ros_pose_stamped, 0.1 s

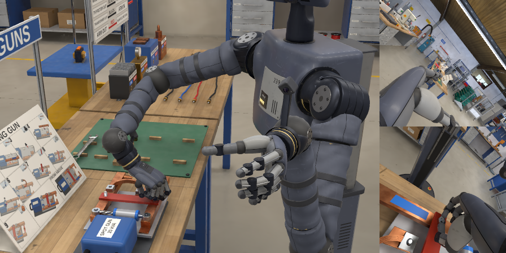R 424 -124 55, 0 0 -100, -84 55 0, 5, tips 18 32 107, 19 60 109, 7 45 63, -10 41 56, -22 42 51. L 462 489 501, 100 7 4, 8 -99 -11, 96, tips 15 12 123, 21 -106 124, 4 -106 125, -13 -107 122, -28 -104 102. Base. Camera 737 1124 872, -30 -86 -41, -94 33 -1
right_pose: {position: {x: 0.4238, y: -0.1245, z: 0.0554}, orientation: {x: 0.477, y: -0.879, z: 0.002, w: 0.001}}
right_gripper: {position: 0.0048}
right_thumb: {thumb_x: 0.0182, thumb_y: 0.0323, thumb_z: 0.1066}
right_index: {index_x: 0.0186, index_y: 0.0596, index_z: 0.1087}
right_middle: {middle_x: 0.0067, middle_y: 0.0447, middle_z: 0.0633}
right_ring: {ring_x: -0.0096, ring_y: 0.0414, ring_z: 0.0563}
right_little: {little_x: -0.0218, little_y: 0.0419, little_z: 0.0510}
left_pose: {position: {x: 0.4619, y: 0.4889, z: 0.5009}, orientation: {x: -0.694, y: 0.012, z: -0.717, w: 0.065}}
left_gripper: {position: 0.0960}
left_thumb: {thumb_x: 0.0150, thumb_y: 0.0120, thumb_z: 0.1231}
left_index: {index_x: 0.0211, index_y: -0.1056, index_z: 0.1242}
left_middle: {middle_x: 0.0040, middle_y: -0.1062, middle_z: 0.1253}
left_ring: {ring_x: -0.0126, ring_y: -0.1069, ring_z: 0.1215}
left_little: {little_x: -0.0282, little_y: -0.1044, little_z: 0.1022}
base: {forward: 0.0000, left: 0.0000, turn_left: 0.000}

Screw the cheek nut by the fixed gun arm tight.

right_pose: {position: {x: 0.4243, y: -0.1257, z: 0.0543}, orientation: {x: 0.279, y: -0.960, z: 0.000, w: -0.003}}
right_gripper: {position: 0.0000}
right_thumb: {thumb_x: 0.0198, thumb_y: 0.0494, thumb_z: 0.0968}
right_index: {index_x: 0.0221, index_y: 0.0412, index_z: 0.0970}
right_middle: {middle_x: 0.0067, middle_y: 0.0449, middle_z: 0.0632}
right_ring: {ring_x: -0.0106, ring_y: 0.0434, ring_z: 0.0553}
right_little: {little_x: -0.0216, little_y: 0.0420, little_z: 0.0506}
left_pose: {position: {x: 0.4618, y: 0.4888, z: 0.5008}, orientation: {x: -0.694, y: 0.011, z: -0.717, w: 0.066}}
base: {forward: -0.0001, left: 0.0000, turn_left: -0.001}
